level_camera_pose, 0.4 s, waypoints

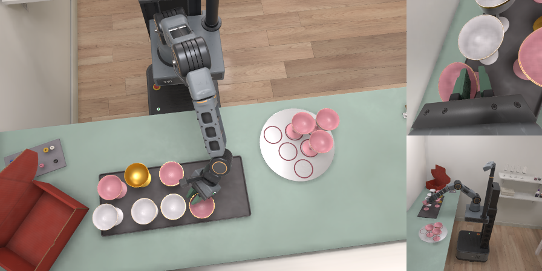R -28 1050 58, -48 67 -56, -59 23 77, 20. Base. Camera 1165, 0 96 26, 100 0 0
R493763264452567444441523577020 B500500500

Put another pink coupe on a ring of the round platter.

R493763264452567444441523577000
